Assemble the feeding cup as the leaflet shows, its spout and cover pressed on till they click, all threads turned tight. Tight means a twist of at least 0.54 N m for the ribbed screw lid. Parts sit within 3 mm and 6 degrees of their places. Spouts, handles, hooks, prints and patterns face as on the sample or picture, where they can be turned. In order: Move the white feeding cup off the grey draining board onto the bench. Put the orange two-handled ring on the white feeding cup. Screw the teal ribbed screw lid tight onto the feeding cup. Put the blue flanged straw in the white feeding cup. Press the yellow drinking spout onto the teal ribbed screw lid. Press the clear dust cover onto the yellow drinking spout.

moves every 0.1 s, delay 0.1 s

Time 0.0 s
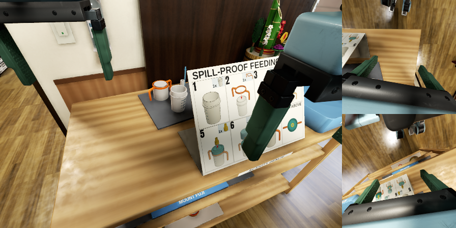C539 R537537279500600501401500486110e610505279 L460530308500600500401500486110e402498262

hold
R500498500e498503504 L500498500e500502503
R500493499e494508512 L500492499e499505507
R500487499e491508517 L500486499e500504510
R500481500e490503516 L500480500501500500500e502498509
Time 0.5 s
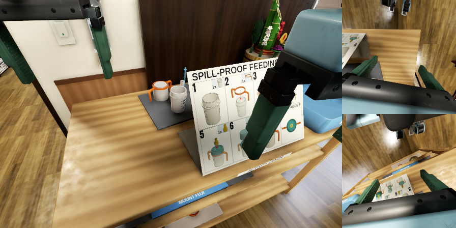C539 R537537280500600501401500486110e609509282 L459529308500600500401500486110e402501264

R500475500501500500500e488498514 L500475500e504494508
R500474499e488494511 L500474500e505490506
R500476500e492488505 L500475500e505487504
R500478500e497483500 L500477500e504485502
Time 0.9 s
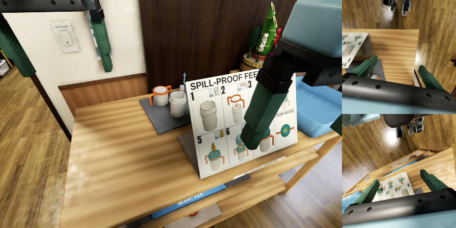C539 R537535282500600502401500487110e604517290 L459527311500600501401500486110e403508270

R500479499e499480497 L500479499e503483499
R500482499e501482497 L501483499e502483498
R500482500e501482496 L500482499501500500500e501482498
R500480500e501479495 L500480500e502479496
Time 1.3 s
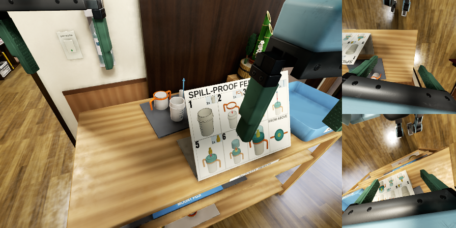C539 R536536285500600502401500487110e603519293 L459527314500600501401500486110e404510273

R500480500e501480495 L500479500e503480496
R500483500e501483496 L500483500e503482497
R500483500501500500500e501482496 L500482500e503482497
R500480500e501480494 L500481500e504480496
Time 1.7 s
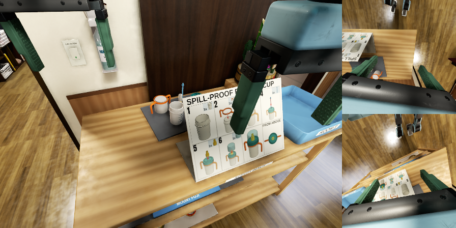C539 R536537289500600502401500487110e602519295 L458528318500600502401500486110e404510276

R500482500e501482494 L500483500e504482496
R500487501499500500500e501487495 L500488501499500500500e504486497
R500491502e502488494 L500492502e503487497
R500498503499500500500e503492495 L500499503499500500500e502492496
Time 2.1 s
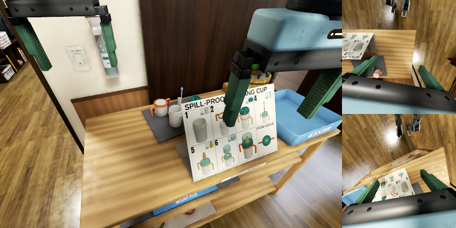C539 R535540296500600502401500487110e602522298 L457532324500600501401500486110e405513280

L500503502
R500503500499500500500
R500498500
L500496499
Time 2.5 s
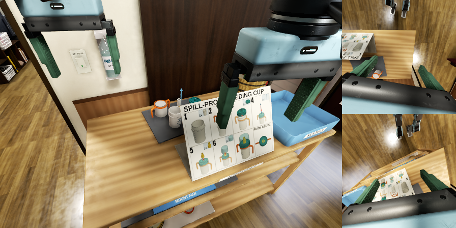C539 R535543297500600500401500486110e603523299 L457535326500600500401500486110e405514281

hold
B500499502
B500496507
B500492513
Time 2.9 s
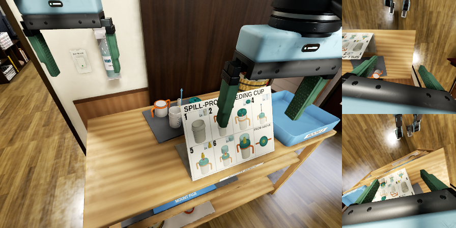C539 R535542297500600501401500486110e603523299 L457535326500600500401500486110e405514281

B500489518
B500486523
B500483529
B500479534
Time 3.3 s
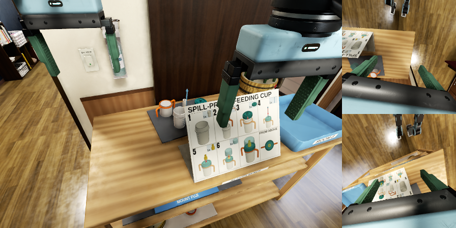C539 R535542297500600501401500486110e603523299 L457535326500600500401500486110e405514281

B500476539
B500474543
B500472547
B501470551
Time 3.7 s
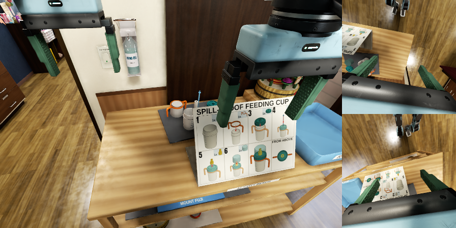C539 R535542297500600501401500486110e602523299 L457535326500600500401500486110e405514281

R500500500 B501468555
B501466557
B501464559
B501463562
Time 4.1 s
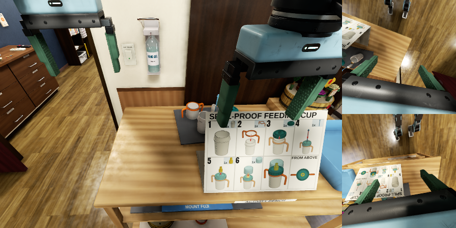C539 R535542297500600501401500486110e603523296 L457535326500600501401500486110e404514283

B501462563
B501462564
B501461565
B501461565
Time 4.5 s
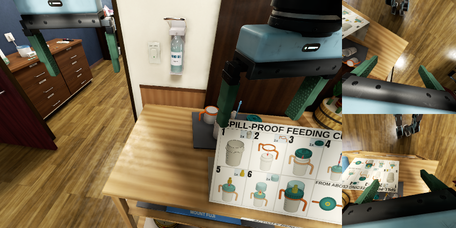C539 R535542297500600501401500486110e602523296 L457534326500600501401500486110e404514283

B502461565
B502462564
B501463562
B501464560
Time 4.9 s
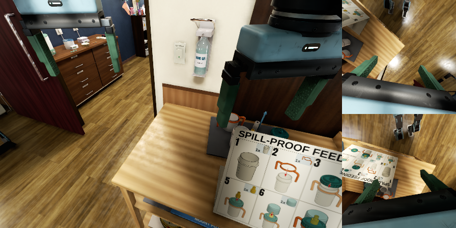C539 R535542297500600501401500486110e602523299 L457535326500600500401500486110e404514281

B501466557
B501468554
B500469551
B500471548
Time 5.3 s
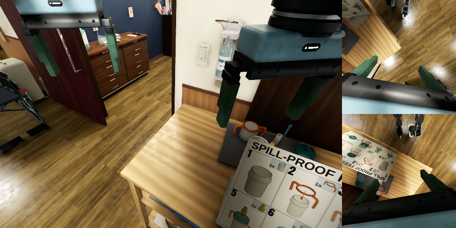C539 R535542297500600501401500486110e602523297 L457534326500600501401500486110e404514282

B500474544
B501477539
B500479535
B500482530
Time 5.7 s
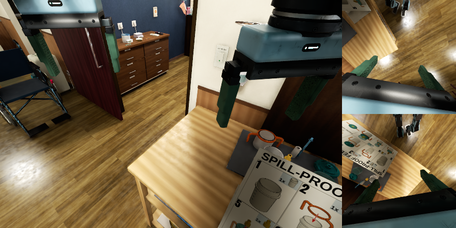C539 R535542297500600501401500486110e602523299 L457534326500600500401500486110e405514281

B500485525
B500489519
B500492513
B500495508
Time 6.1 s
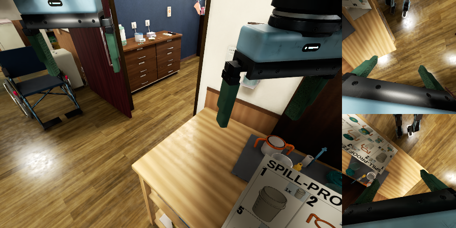C539 R535542297500600501401500486110e602523298 L457534326500600500401500486110e404514281

hold
hold
hold
hold
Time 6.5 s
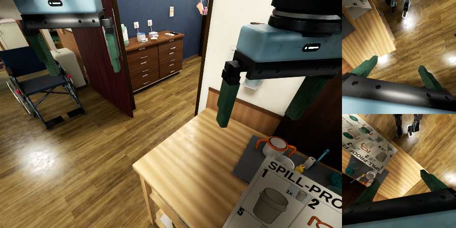C539 R535542297500600501401500486110e602523299 L457534326500600500401500486110e405514281

hold
R507503503500502500475e509498494 L505507500499497497474e498499499
R515506508500504500500e520497487 L510516499497494494500e495499497
R527511514500506500500e532498478 L517529499494489489500e491505498
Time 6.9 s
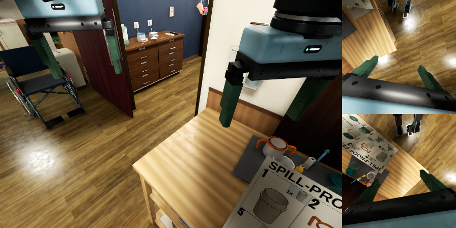C539 R538544299500600501401500489093e607522296 L459538326504600499402504482093e404514280

R536515518500508500500e539499470 L525540500492483484500e487520502
R541518521500509501500e539501467 L530548500490480481500e485532505
R543518523500510501500e535504467 L532550500489479479500e484540505
R544518522500510500500e529511473 L532551501489479478500e483548504
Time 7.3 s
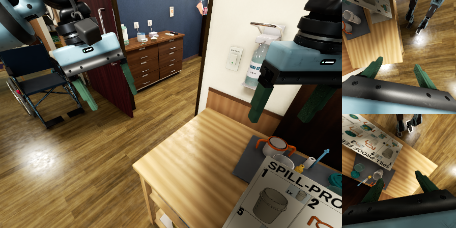C539 R555552308499600500400499503085e623523283 L471558326532594490415524454084e398526282

R543518522500510500500e525518478 L532551501489479478500
R543518522500510500500e521519481 L532550502489478479500
R544518522500510499500e518516482 L532549503490478479500
R544519522500510499500 L531550503490478478500
